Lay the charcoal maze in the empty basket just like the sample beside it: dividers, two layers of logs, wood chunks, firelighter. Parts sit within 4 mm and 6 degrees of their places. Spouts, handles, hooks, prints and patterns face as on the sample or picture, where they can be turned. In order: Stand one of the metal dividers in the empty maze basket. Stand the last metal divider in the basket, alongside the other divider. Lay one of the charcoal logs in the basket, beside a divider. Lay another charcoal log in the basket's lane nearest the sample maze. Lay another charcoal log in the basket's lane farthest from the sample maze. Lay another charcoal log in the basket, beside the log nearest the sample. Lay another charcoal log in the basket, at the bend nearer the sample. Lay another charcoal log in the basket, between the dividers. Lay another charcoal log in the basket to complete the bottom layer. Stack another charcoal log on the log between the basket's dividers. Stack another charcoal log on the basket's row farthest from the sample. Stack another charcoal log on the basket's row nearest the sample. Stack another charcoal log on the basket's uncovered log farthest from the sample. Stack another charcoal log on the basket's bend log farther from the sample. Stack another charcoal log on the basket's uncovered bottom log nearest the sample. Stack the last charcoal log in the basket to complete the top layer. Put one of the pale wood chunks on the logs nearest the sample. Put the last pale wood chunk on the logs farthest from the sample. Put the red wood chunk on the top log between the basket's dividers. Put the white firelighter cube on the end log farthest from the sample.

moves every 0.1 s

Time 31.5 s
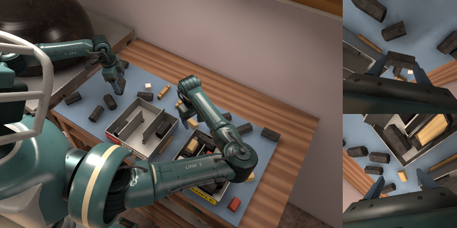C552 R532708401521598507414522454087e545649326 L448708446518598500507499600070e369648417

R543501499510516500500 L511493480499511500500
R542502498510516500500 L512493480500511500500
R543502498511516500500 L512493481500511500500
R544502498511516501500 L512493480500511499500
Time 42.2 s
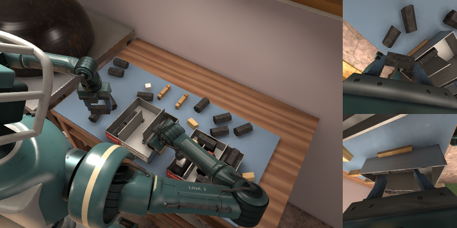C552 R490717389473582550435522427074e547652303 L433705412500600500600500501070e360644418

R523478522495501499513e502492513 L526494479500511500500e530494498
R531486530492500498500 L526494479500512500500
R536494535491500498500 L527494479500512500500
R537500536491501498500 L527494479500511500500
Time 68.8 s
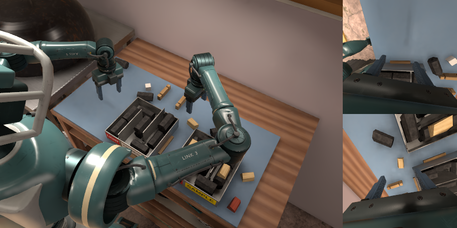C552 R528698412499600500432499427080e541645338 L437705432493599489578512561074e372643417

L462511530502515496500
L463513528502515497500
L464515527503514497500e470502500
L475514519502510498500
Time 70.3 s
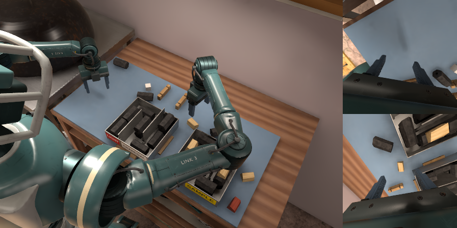C552 R531698408499600500429499430080e541645332 L422714446496600495592506538074e358646421

B501514441
B501514438
B501513443
B500511455
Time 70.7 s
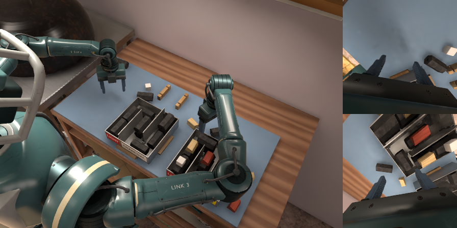C552 R541698386499600500417499445080e537645311 L442714444495600495598506519074e373646431

B500507472
hold
hold
hold
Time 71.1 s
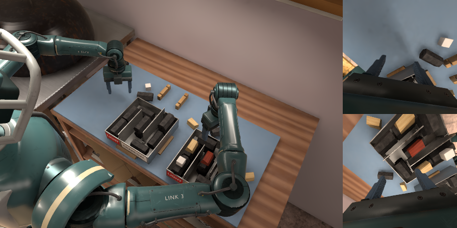C552 R543698380499600500414499449080e535645306 L447714442495600496599506514074e377646433

hold
hold
R505506508500504500507 L510500502500503499506
R510514517500507500500 L521501505501506499500
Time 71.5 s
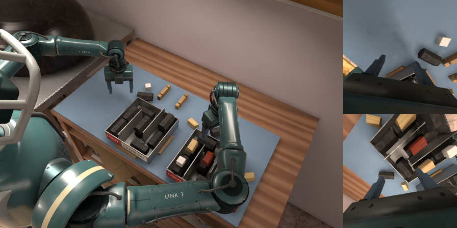C552 R544699382499600500412499452087e535646307 L450714443495600496599505511080e378646433

R515522526500511500500 L532502507502508498500
R518527532500514500500 L539504508502510497500
R519530533500514500500 L542505509502512497500
R518530531501513499500 L540507509502511497500
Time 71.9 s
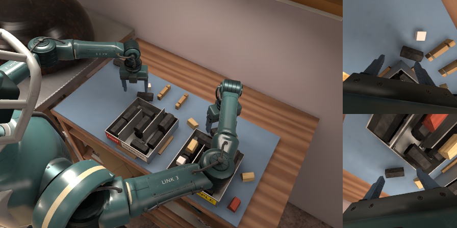C552 R551711395498600499405498470087e530650323 L466715447498600499600502496080e394648428

R513525523501510499500 L531509506502508498500
R508518514500506499500 L518509504501505499500
R504510506 L507506502
R501503502 L502502501
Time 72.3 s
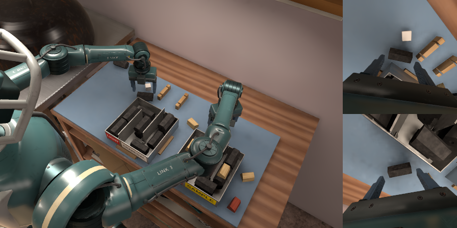C552 R554718401499600500403499478087e524653333 L473718449500600500599500490080e404650422

hold
hold
L500509500
L500517500
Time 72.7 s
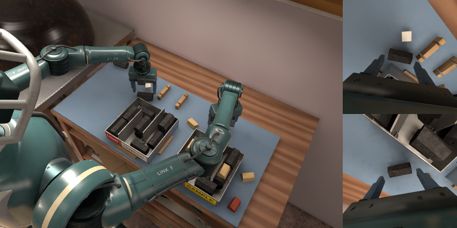C552 R554718401499600500403499477087e524653333 L473721449500600500599500490080e405651421

L500518500500501500500
L500513500
L500509500
L500506500500500500486
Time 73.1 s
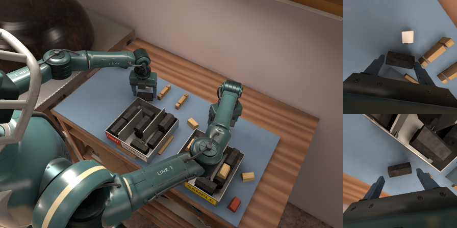C552 R554718401499600500403499477087e524653333 L473726449500600500599500489080e406654420

L500503500
L500502500
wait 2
L500501500500500500494
L500499500
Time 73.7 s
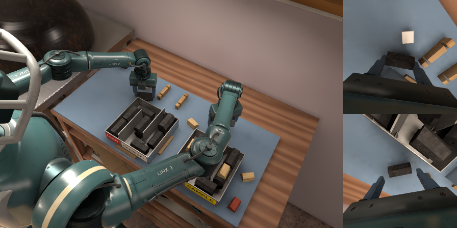C552 R554718401499600500403499477087e524653333 L473727449500600500599500489070e406655419

L500489500
L500476500
L501462497500502500500
L501455492500504500500
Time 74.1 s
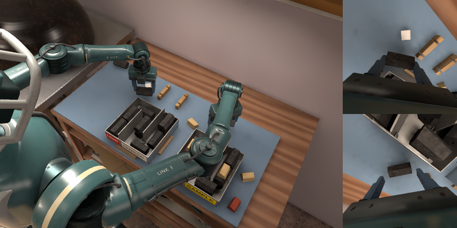C552 R554718401499600500403499477087e524653333 L473715448500600501599500487070e404650422

L502457482500509500500
L502463474500514500500
L503474469500517500500
L503484468500517500500
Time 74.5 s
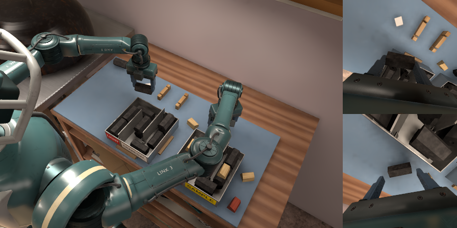C552 R554718401499600500403499477087e524653333 L474702438500600501595500470070e400641425

L504494468499517500500
L503499469499516500500
L502504475500513500500
L502506484500509500500
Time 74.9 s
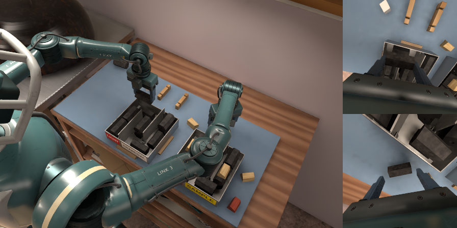C552 R554718401499600500403499477087e524653333 L476701425500600501585500447070e401640425

L501505492
hold
hold
hold
R500509500 L500512501
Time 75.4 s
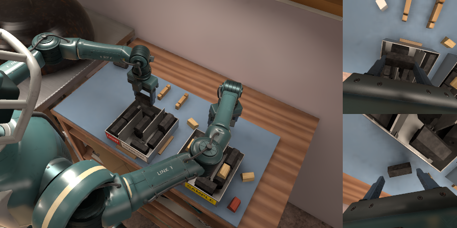C552 R554718401499600500403499477087e524653333 L476702424500600501584500446070e401641425

R500517500 L500524501
R500518500 L501528500
R500514500 L501525500
R500509500 L500519500
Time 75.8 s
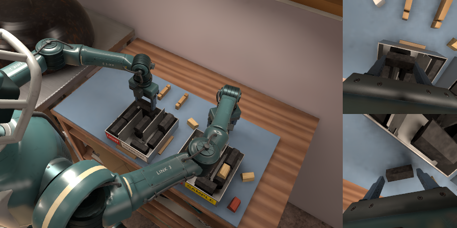C552 R554724401499600500403499477087e523656334 L476711424500600500584500446070e402647424

R500506500501501500479 L499514500
L500508500
R500502500500500500500 L500505500500500500510
hold
